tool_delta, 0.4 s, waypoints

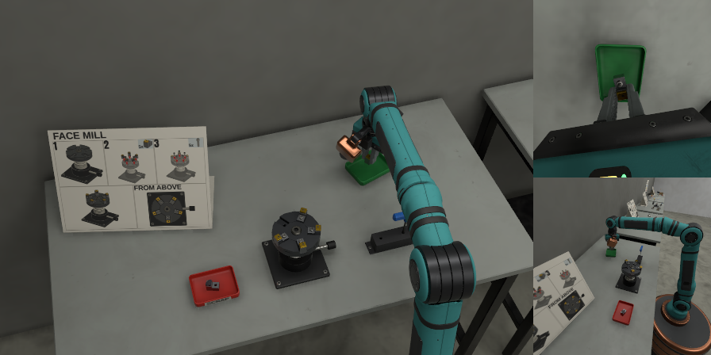R 278 1426 1215, 0 100 -1, 73 -1 -68, 18. Camera 2374, -1 78 62, 100 2 0

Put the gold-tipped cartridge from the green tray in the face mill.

R384498424500500552482
